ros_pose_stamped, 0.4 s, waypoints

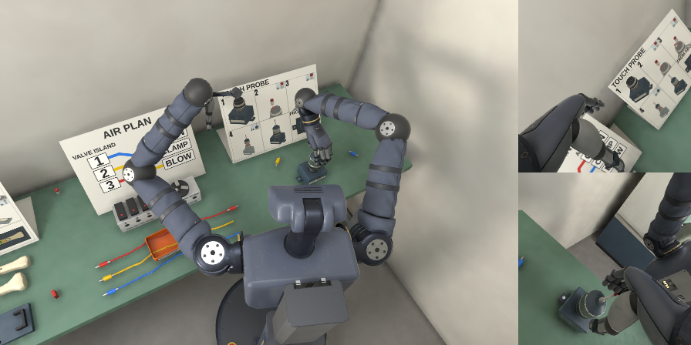R 459 -166 152, 0 0 -100, -87 -49 0, 67, tips 15 6 125, 21 88 126, 4 87 125, -12 88 122, -27 88 110. L 514 222 326, 0 0 -100, -100 0 0, 96, tips 15 12 123, 21 -106 124, 4 -106 125, -13 -107 122, -28 -104 102. Base. Camera -262 183 1170, 53 -10 -84, -10 -99 5
right_pose: {position: {x: 0.4585, y: -0.1656, z: 0.1518}, orientation: {x: 0.863, y: -0.505, z: 0.001, w: 0.001}}
right_gripper: {position: 0.0667}
right_thumb: {thumb_x: 0.0152, thumb_y: 0.0058, thumb_z: 0.1247}
right_index: {index_x: 0.0210, index_y: 0.0877, index_z: 0.1258}
right_middle: {middle_x: 0.0041, middle_y: 0.0871, middle_z: 0.1254}
right_ring: {ring_x: -0.0124, ring_y: 0.0878, ring_z: 0.1217}
right_little: {little_x: -0.0270, little_y: 0.0880, little_z: 0.1095}
left_pose: {position: {x: 0.5136, y: 0.2221, z: 0.3265}, orientation: {x: 0.706, y: -0.708, z: 0.000, w: 0.000}}
left_gripper: {position: 0.0960}
left_thumb: {thumb_x: 0.0150, thumb_y: 0.0120, thumb_z: 0.1231}
left_index: {index_x: 0.0211, index_y: -0.1057, index_z: 0.1242}
left_middle: {middle_x: 0.0040, middle_y: -0.1062, middle_z: 0.1253}
left_ring: {ring_x: -0.0126, ring_y: -0.1069, ring_z: 0.1215}
left_little: {little_x: -0.0282, little_y: -0.1044, little_z: 0.1022}
base: {forward: 0.0000, left: 0.0000, turn_left: 0.000}

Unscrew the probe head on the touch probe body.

right_pose: {position: {x: 0.4598, y: -0.1661, z: 0.1249}, orientation: {x: 0.863, y: -0.505, z: 0.001, w: 0.001}}
right_gripper: {position: 0.0586}
right_thumb: {thumb_x: 0.0153, thumb_y: 0.0095, thumb_z: 0.1247}
right_index: {index_x: 0.0210, index_y: 0.0851, index_z: 0.1258}
right_middle: {middle_x: 0.0041, middle_y: 0.0844, middle_z: 0.1244}
right_ring: {ring_x: -0.0124, ring_y: 0.0848, ring_z: 0.1217}
right_little: {little_x: -0.0279, little_y: 0.0872, little_z: 0.1092}
left_pose: {position: {x: 0.5141, y: 0.2218, z: 0.3263}, orientation: {x: 0.707, y: -0.708, z: 0.000, w: 0.000}}
